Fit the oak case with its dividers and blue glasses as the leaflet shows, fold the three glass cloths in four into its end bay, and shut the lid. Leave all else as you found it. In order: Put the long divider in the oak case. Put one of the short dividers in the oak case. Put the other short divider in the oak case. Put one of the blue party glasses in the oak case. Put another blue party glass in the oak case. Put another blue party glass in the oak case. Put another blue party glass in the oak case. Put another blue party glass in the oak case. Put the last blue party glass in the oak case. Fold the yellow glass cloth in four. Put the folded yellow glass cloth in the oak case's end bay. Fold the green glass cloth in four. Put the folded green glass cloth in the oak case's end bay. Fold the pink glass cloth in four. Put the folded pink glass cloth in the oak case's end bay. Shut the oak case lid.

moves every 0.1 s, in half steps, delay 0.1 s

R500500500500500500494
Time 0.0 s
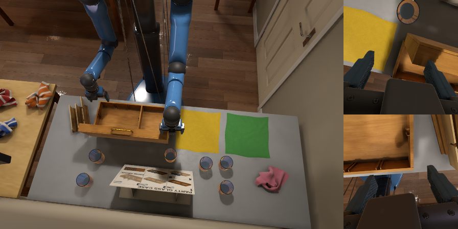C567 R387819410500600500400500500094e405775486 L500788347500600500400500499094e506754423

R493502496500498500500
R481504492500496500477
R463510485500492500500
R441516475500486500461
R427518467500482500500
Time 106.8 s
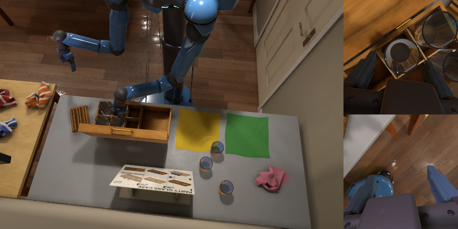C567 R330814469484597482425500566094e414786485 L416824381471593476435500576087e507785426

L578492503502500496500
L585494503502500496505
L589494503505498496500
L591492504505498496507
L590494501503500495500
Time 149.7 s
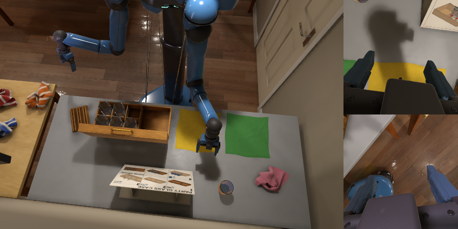C567 R330814469484597482425500566094e414786485 L550822325494593465401499515093e533787423

L551504423498484499500
L548504424500484500500
L548504424500484500500
L550504425498484499500
L550504425499484497500
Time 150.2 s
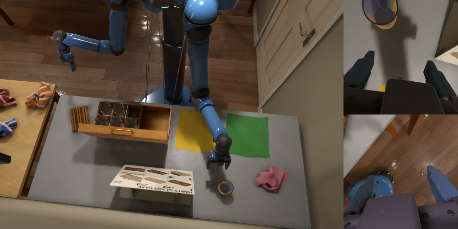C567 R330814469484597482425500566094e414786485 L564823304500593464400499499093e539781403

L546502427500484500500
L541504431500486500500
L533516443498490499500
L522530455498492499500
L513540468
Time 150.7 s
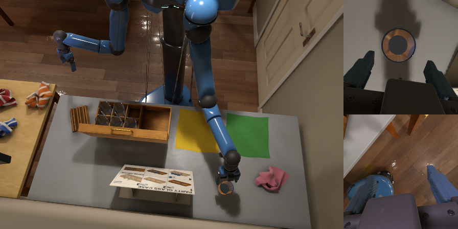C567 R330814469484597482425500566094e414786485 L576828285505593465401500486093e547768382

L502544479
L500544484
L500538487
L499528488
L499522493
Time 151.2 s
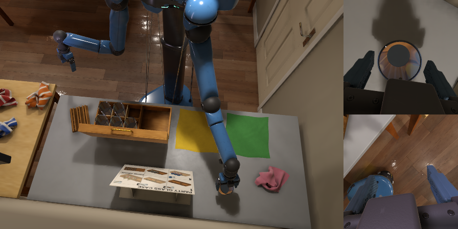C567 R330814469484597482425500566094e414786485 L576838280505593464401500485093e549760374

L500514496
L500508496
hold
hold
hold
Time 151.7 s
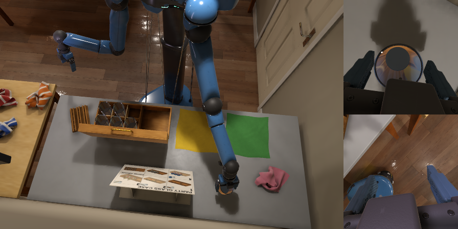C567 R330814469484597482425500566094e414786485 L576841279505593464401500485093e550758372

L501500503500500500460
L501500503500500500460
L500500500500500500460
L500498500500500500460
L500498500500500500460
L500498500500500500490
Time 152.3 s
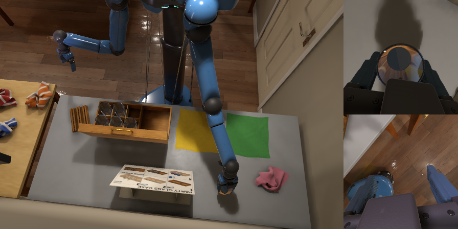C567 R330814469484597482425500566094e414786485 L576841280505593464401500485075e550758372

L500498500500500500490
L500498500500500500490
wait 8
L500496500
L499494502
L498494504
L498492508
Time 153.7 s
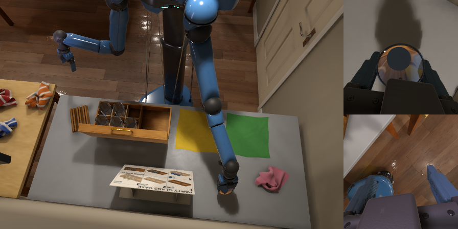C567 R330814469484597482425500566094e414786485 L576840280505593464401500485075e550758372

L497490510
L497488510
L495488513500502500500
L493488517
L491490520500504500500
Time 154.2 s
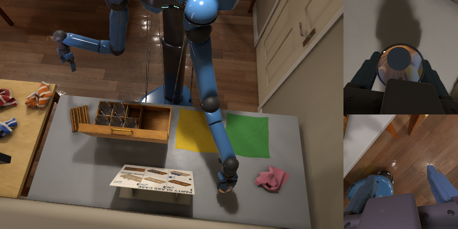C567 R330814469484597482425500566094e414786485 L575837283505593465401500486075e548765378

L488492523500506500500
L486494526500508500500
L483496532500508500500
L482496533500510500500
L479496534500510500500
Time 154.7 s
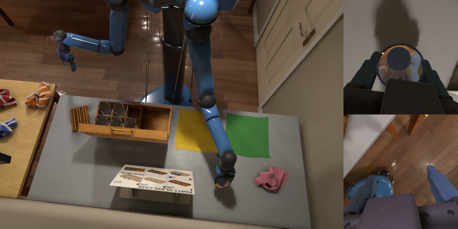C567 R330814469484597482425500566094e414786485 L571836291502593464400500494075e545772387

L477496538500512500500
L475496541500512500500
L475496541500512500500
L475496543500514500500
L476496544500514500500
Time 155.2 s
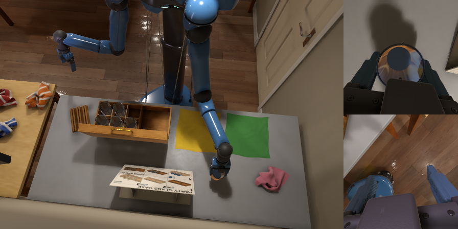C567 R330814469484597482425500566094e414786485 L565835302498593464400500506075e541779399

L477498542500512500500
L477498542500512500500
L475496543500514500500
L475496543500514500500
L475496543500512500500
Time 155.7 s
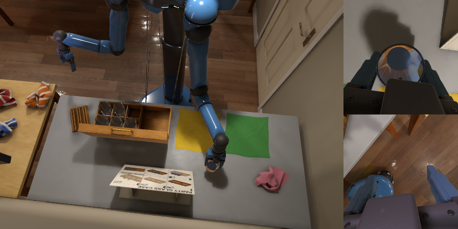C567 R330814469484597482425500566094e414786485 L558835314494593465402500518075e537784411

L476496544500512500500
L476496544500512500500
L475496543502514501500
L474494540502514501500
L470492538500514500500
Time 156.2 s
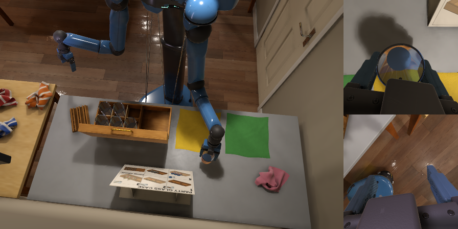C567 R330814469484597482425500566094e414786485 L551834325489594466405500530075e534787422

L468490538500516500500
L467490537500516500500
L467490537500516500500
L465490536500518500500
L466488534499518502500
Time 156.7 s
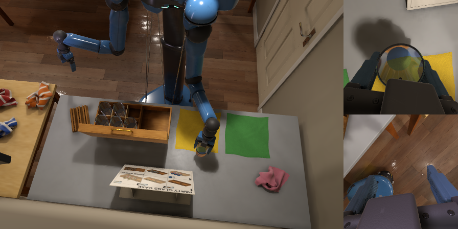C567 R330814469484597482425500566094e414786485 L542832336485594468411501545075e531788431

L467488537499516502500
L467490537500516500500
L468490535500516500500
L468488535502516501500
L469490533502516501500
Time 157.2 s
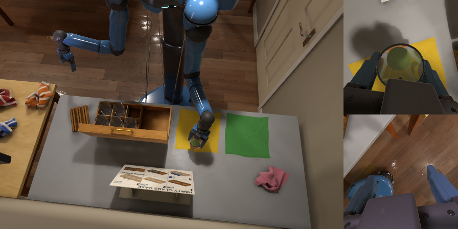C567 R330814469484597482425500566094e414786485 L533829345479593471419500558075e528788440

L470490530500514500500
L474492527500512500500
L477492526500512500500
L480492525500512500500
L481492522500510500500
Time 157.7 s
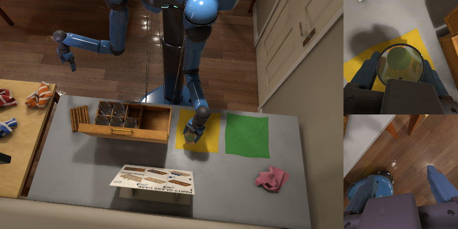C567 R330814469484597482425500566094e414786485 L526827353476594474426500568075e528788446

L483494518499508502500
L484494517499508502500
L485494515500506500500
L489496512500506500500
L491496509
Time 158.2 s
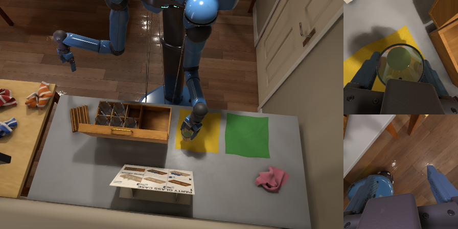C567 R330814469484597482425500566094e414786485 L522826357474593475431500573075e527787450

L493496508500504500500
L496496507
hold
L499498502
hold
hold
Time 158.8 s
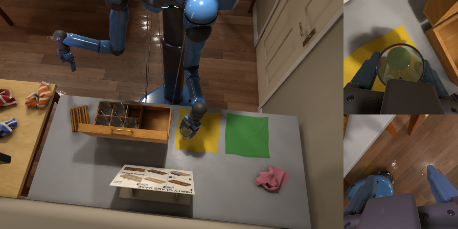C567 R330814469484597482425500566094e414786485 L521825359474593476433500574075e528787451

L497498501
L496496503
L494494503500502500500
L490494506
L486492509500504500500
L483490511
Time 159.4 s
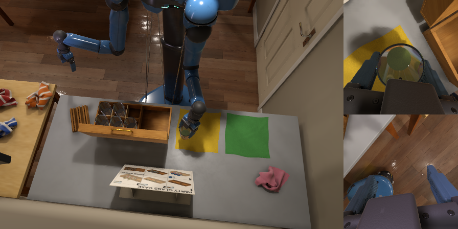C567 R330814469484597482425500566094e414786485 L519825360474593476433500575075e528787452

L479488514500504500500
L475488516502506501500
L472486519501506503500
L469484520499506502500
L465482522500506500500
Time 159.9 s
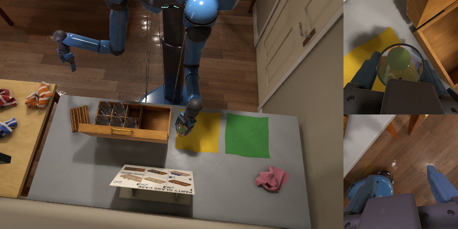C567 R330814469484597482425500566094e414786485 L512822364472593478437500578075e530786455

L462482525500508500500
L462484525500508500500
L460486524
L455490524499502502500
L455494524
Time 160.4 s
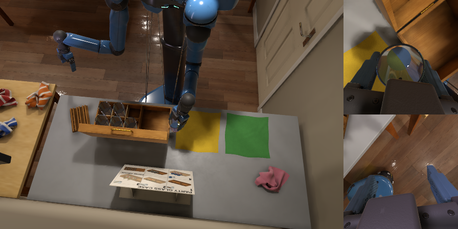C567 R330814469484597482425500566094e414786485 L502818370471594479441500581075e533786458

L455496524
L454496523502498501500
L455496521500496500500
L455498521
L454498523501498503500
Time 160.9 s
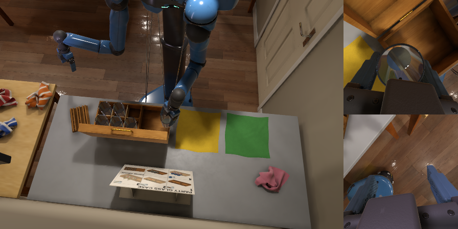C567 R330814469484597482425500566094e414786485 L489817377472593478440501580075e541785457

L454498523501498503500
L454496523500498500500
L455496524500498500500
L454498523
L455498521502498501500
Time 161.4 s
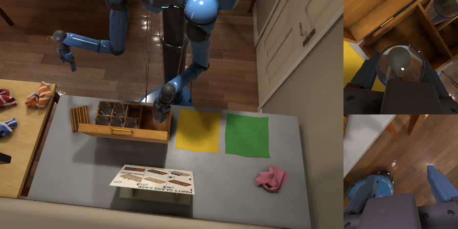C567 R330814469484597482425500566094e414786485 L476817383472593478438500579075e544786452

L455498521
L454500523499498502500
L454500523
L455498521
L455498521502498501500
